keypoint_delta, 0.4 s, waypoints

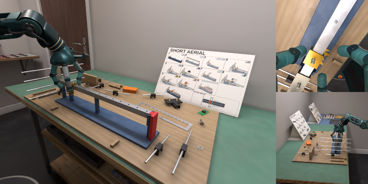R -280 206 541, 7 100 3, -56 6 -83, 62, tips 0 -40 152, 34 20 153, -34 20 152. Base. Camera 315, 2 38 93, 100 -5 0

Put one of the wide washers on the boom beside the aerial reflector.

R500466500502500503497501496t500500500i500500500m500500500 B500500500
